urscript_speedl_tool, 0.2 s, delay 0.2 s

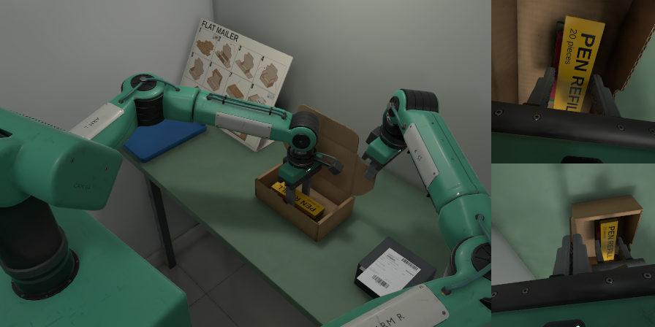R 272 663 736, -18 96 19, -72 0 -69, 2. L 116 785 785, 0 100 -1, -72 -1 -69, 48. Base. Camera 826, -2 65 76, 100 3 0

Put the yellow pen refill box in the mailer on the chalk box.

speedl(in_tool([0.000, 0.000, 0.000, 0.00, 0.00, 0.00]), a=5) # right
rq_move(255) # right
speedl(in_tool([-0.044, -0.005, -0.165, -0.01, 0.17, 0.00]), a=5) # left
rq_move(143) # left
set_base([0.000, 0.000, 0.00])
